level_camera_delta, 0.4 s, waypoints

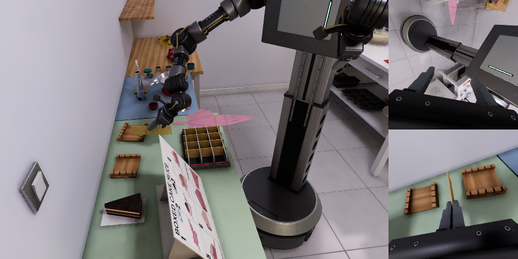R -228 729 1028, -74 67 2, 2 0 100, 2. L 403 284 754, 15 71 69, 15 -71 69, 80. Base. Camera 851, -2 59 81, 100 3 0

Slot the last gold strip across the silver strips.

R642501425500492500498 L500500500500500500500 B500500500
